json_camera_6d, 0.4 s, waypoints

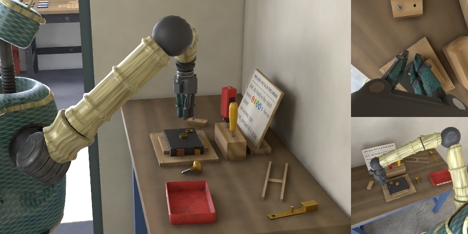R 38 -16 2140, 1 93 37, 73 25 -64, 17. Base. Camera 852, 0 -93 -36
{"arm": {"position": [0.038, -0.016, 2.140], "rotation": [0.685, -0.278, 0.674, 0.729, 0.247, -0.639], "gripper": 0.017}, "base": [0.000, 0.000, 0.000]}

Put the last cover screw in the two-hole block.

{"arm": {"position": [0.027, 0.008, 2.103], "rotation": [0.770, -0.236, 0.594, 0.639, 0.276, -0.718], "gripper": 0.017}, "base": [0.000, 0.000, 0.000]}
